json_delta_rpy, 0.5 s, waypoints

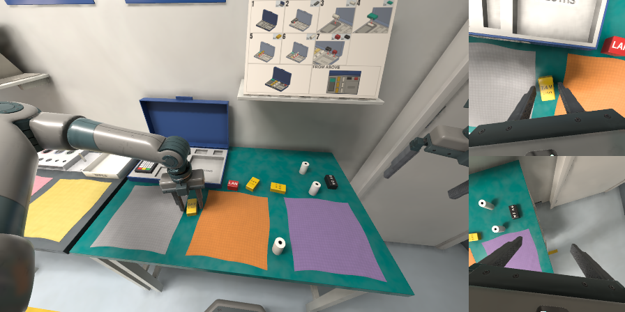R 479 -472 209, 15 -7 -99, -42 -91 0, 128. L 454 204 22, 0 0 -100, 26 -97 0, 58. Base. Head 6 40. Camera 139 8 549, 76 8 -65, 11 -99 0

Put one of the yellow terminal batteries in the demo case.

{"left": {"position": {"x": -0.5, "y": 0.6, "z": -0.9}, "rotation": {"roll": 0.1, "pitch": 0.1, "yaw": 0.0}, "grip": 0.20}, "base": {"forward": 0.1, "left": 0.1, "turn_left": 0.0}, "head": {"pan": -0.1, "tilt": -0.1}}
